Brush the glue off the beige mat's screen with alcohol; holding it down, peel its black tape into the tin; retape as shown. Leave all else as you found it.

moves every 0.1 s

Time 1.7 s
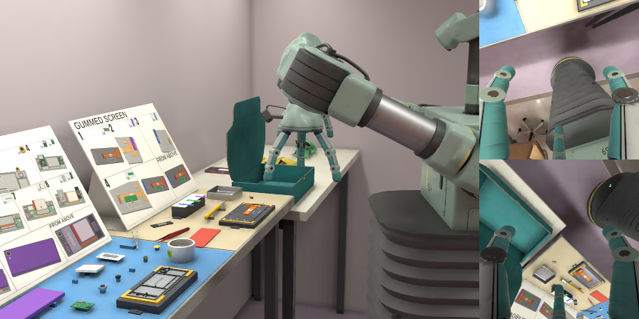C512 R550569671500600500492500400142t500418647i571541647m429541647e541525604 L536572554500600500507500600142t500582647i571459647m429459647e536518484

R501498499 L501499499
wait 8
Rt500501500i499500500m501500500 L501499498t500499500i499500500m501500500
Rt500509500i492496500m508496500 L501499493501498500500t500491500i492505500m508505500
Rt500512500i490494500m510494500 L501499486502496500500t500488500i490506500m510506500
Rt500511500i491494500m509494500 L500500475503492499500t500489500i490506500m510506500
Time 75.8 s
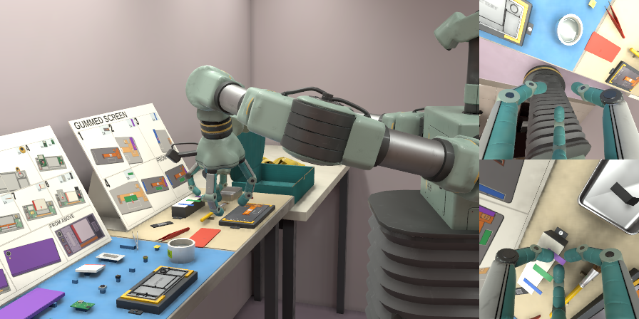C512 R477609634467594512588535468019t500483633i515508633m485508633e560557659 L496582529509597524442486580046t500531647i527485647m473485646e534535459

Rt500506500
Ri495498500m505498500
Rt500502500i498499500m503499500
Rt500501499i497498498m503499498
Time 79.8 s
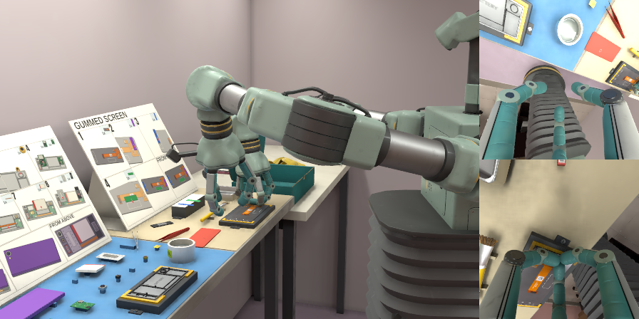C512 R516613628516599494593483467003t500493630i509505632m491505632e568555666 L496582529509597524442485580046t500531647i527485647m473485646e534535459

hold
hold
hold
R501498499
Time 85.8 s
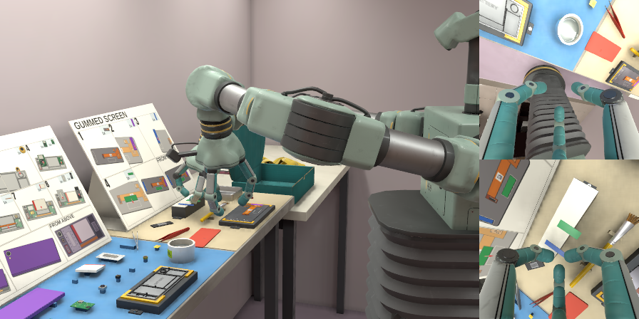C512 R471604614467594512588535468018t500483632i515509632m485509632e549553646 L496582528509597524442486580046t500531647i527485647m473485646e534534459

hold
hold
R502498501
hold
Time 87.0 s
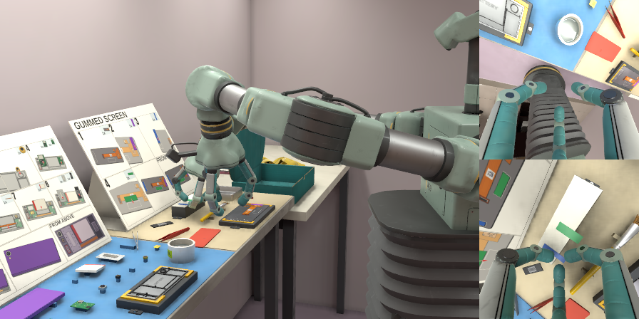C512 R470608615467594512588535468018t500483632i515509632m485509632e549555646 L496582528509597524442486580046t500531647i527485647m473485646e534534459

hold
hold
hold
Rt500505500i496498500m504498500
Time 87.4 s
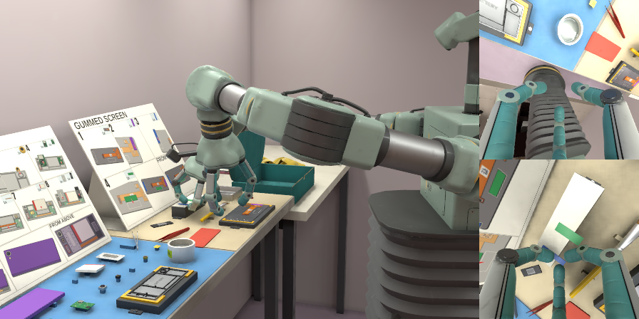C512 R470609615467594512588535468018t500483632i515509632m485509632e549556645 L496582528509597524442486580046t500531647i527485647m473485646e534534459

hold
Rt500505500m504497500
Rt500504500i496498500m504497500
Rt500500499i499499499m501499499
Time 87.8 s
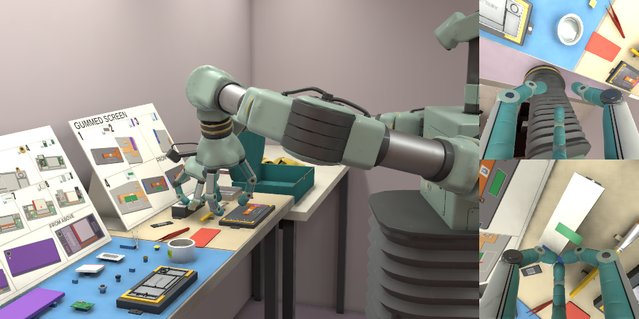C512 R470609615467594512588535468010t500488632i511507632m489507633e549556645 L496582528509597524442486580046t500531647i527485647m473485646e534534459

Rt500501499i497498499m503499498
Rt500502499m503499498
hold
Rt500501500
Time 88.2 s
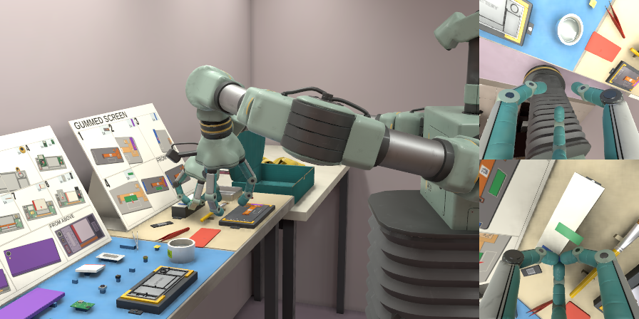C512 R470609615467594512588535468005t500491631i509505632m490505632e549556645 L496582528509597524442486580046t500531647i527485647m473485646e534534459

Ri498499499
hold
hold
R501496500
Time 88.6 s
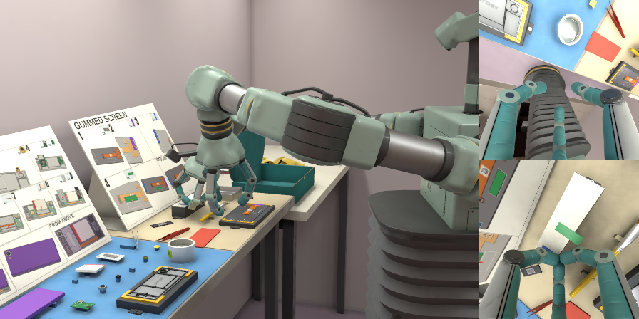C512 R470609615467594512588535468005t500491631i509505632m490505632e549556645 L496582528509597524442486580046t500531647i527485647m473485646e534534459

R500493500
R499487500
R499484499
R504482497499500498500
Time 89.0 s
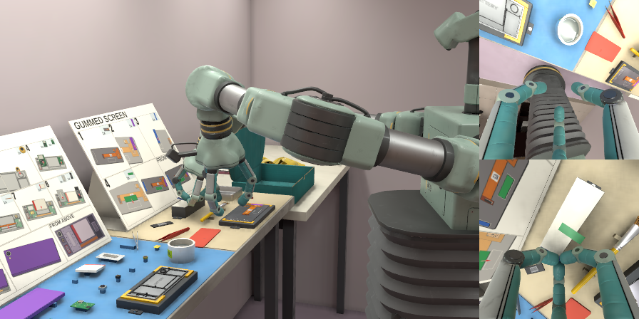C512 R469606615467594512588535468004t500491631i509505632m491505632e549554645 L496582529509597524442486580046t500531647i527485647m473485646e534534459

R511484493498500496500
R522489486497500492500
R533496479496500488500m502499499
R541502474495500486500
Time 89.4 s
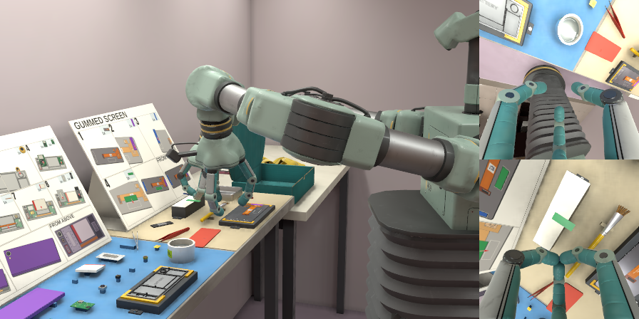C512 R475603611475596509591527467004t500491631i509505632m491505632e549550645 L496582528509597524442486580046t500531647i527485647m473485646e534534459

R545503472495500485500
R546504472495500484500t500501500
R545504473494500484500
R540508477494500484500
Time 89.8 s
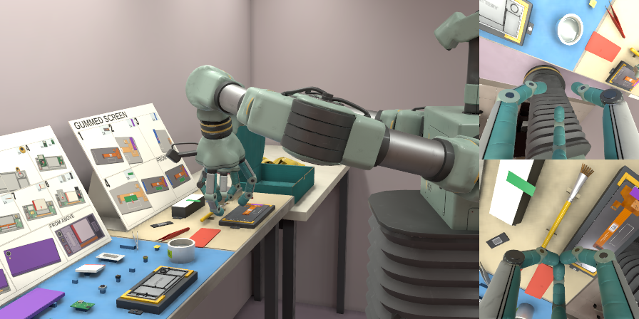C512 R489604602490599504594510466004t500491631i509505632m491505632e549550645 L496582528509597524442486580046t500531647i527485647m473485646e534534459

R533511482495500485500
R526513488495500486500
R521513491496500488500
R516512494496500490500
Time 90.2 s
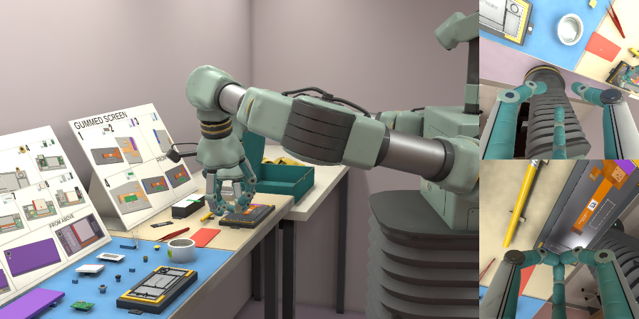C512 R502609596509599497594490466003t500492631i509505632m491505632e549553645 L496582528509597524442486580046t500531647i527485647m473485646e534534459

R512509495497500493500 L501499500
R508505497498500495500
hold
hold
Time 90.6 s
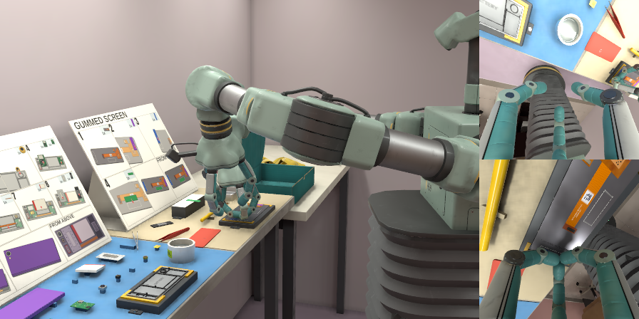C512 R505612594517598494593482466003t500492631i509505632m491505632e548555644 L496582529509597524442486580046t500531647i527485647m473485646e534534459

hold
R502499500
R502500501501501500500
R502501501
